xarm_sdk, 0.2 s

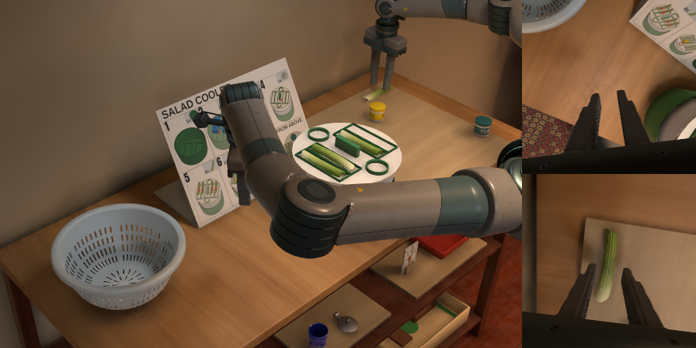R 749 -490 53, 0 0 -100, -99 17 0, 39. L 594 374 216, 10 -18 -98, 50 -84 20, 26. Base. Camera -174 1349 1172, 48 -65 -59, -79 -61 2
right.set_servo_cartesian([749.4, -490.4, 52.7, 179.9, 0.0, -99.7])
right.set_gripper_position(258)
left.set_servo_cartesian([593.9, 374.2, 216.2, 168.2, 0.4, 30.6])
left.set_gripper_position(170)
base.move(0.0, 0.0, 0.0)

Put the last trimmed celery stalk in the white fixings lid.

right.set_servo_cartesian([750.3, -490.2, 28.1, 180.1, 0.1, -99.7])
left.set_servo_cartesian([594.1, 374.5, 216.0, 168.1, 0.5, 30.6])
